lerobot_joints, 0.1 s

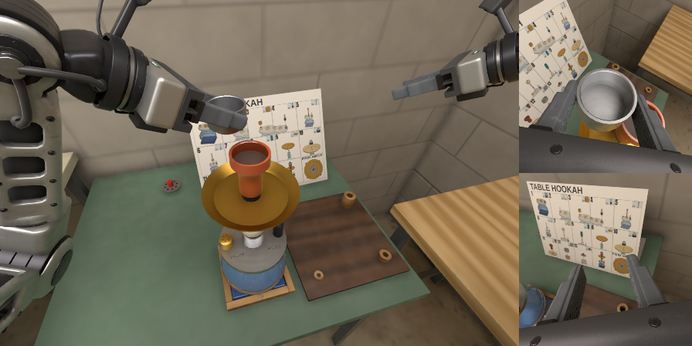R joints 83 68 -71 89 -67 53 -31, 571 -289 369, 58 58 -57, 71 -70 0, 46. L joints 47 19 -19 130 -121 98 11, 426 50 398, 51 -66 -55, -80 -61 -1, 58. Torso joints 412. Base. Head 0 43. Camera 123 0 560, 73 0 -68, 0 -100 0
{"right_j1.pos": 83.1, "right_j2.pos": 67.7, "right_j3.pos": -71.1, "right_j4.pos": 89.1, "right_j5.pos": -67.4, "right_j6.pos": 52.7, "right_j7.pos": -30.7, "right_grip.pos": 42, "left_j1.pos": 47.5, "left_j2.pos": 19.5, "left_j3.pos": -18.8, "left_j4.pos": 130.2, "left_j5.pos": -121.2, "left_j6.pos": 98.2, "left_j7.pos": 10.8, "left_grip.pos": 53, "t1.pos": 412.2, "forward.pos": 0.0, "left.pos": 0.0, "turn_left.pos": 0.0, "pan.pos": -0.1, "tilt.pos": 43.1}

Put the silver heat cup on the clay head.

{"right_j1.pos": 83.0, "right_j2.pos": 67.8, "right_j3.pos": -71.1, "right_j4.pos": 89.1, "right_j5.pos": -67.4, "right_j6.pos": 52.5, "right_j7.pos": -30.8, "right_grip.pos": 42, "left_j1.pos": 49.5, "left_j2.pos": 19.2, "left_j3.pos": -23.3, "left_j4.pos": 134.7, "left_j5.pos": -121.0, "left_j6.pos": 98.5, "left_j7.pos": 17.2, "left_grip.pos": 44, "t1.pos": 413.7, "forward.pos": -0.2, "left.pos": 0.0, "turn_left.pos": 0.0, "pan.pos": -0.2, "tilt.pos": 43.0}
